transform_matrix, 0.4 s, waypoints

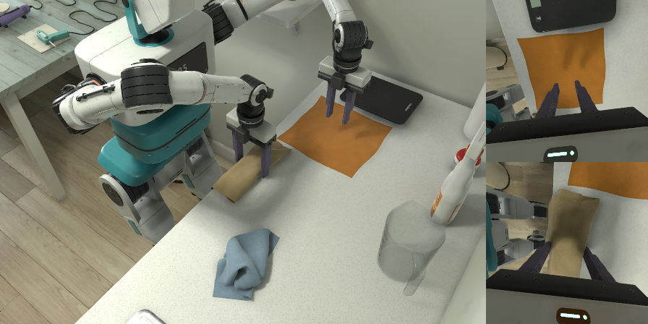R 340 43 926, 0 0 -100, 100 -2 0, 81. L 451 293 992, 0 0 -100, 100 4 0, 41. Base. Camera 864 -595 1837, -44 51 -74, 77 64 -3
right matrix: 0.020 1.000 0.004 0.340 1.000 -0.020 0.000 0.043 0.000 0.004 -1.000 0.926; gripper: 0.081
left matrix: -0.041 0.999 0.005 0.451 0.999 0.041 0.003 0.293 0.003 0.005 -1.000 0.992; gripper: 0.041
base: 0.000 0.000 0.000

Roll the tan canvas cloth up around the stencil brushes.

right matrix: 0.020 1.000 0.003 0.340 1.000 -0.020 -0.001 0.043 -0.001 0.003 -1.000 0.926; gripper: 0.077
left matrix: -0.040 0.999 0.008 0.451 0.999 0.040 -0.003 0.293 -0.003 0.008 -1.000 0.992
